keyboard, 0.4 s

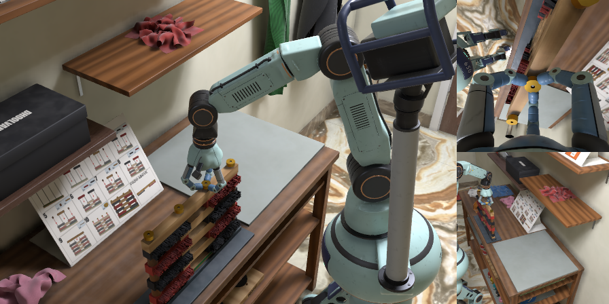R -68 1007 1143, 0 100 -1, -75 0 66, 19, tips 0 -18 131, 17 7 131, -14 9 131. Base. Camera 1289, 0 61 79, 100 1 0

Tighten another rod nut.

> e10 x16 thumb 0 5 -4 index -6 -2 -6 middle 5 -4 -7
